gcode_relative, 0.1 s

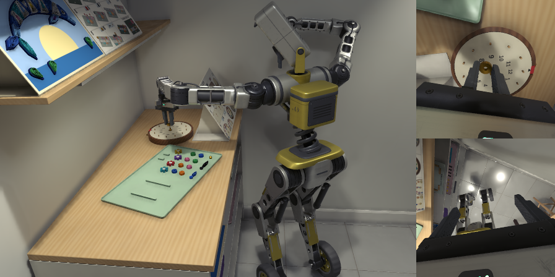R 359 -185 301, 0 0 -100, 0 -100 0, 110. L 439 485 97, -1 0 -100, 79 61 -1, 24. Base. Camera -1215 955 823, 83 -34 -44, -41 -91 -7

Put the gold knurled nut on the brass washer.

T2 G91 G1 X12.9 Y-4.2 Z-1.5 A0.2 B0.0 C5.2 S20.6
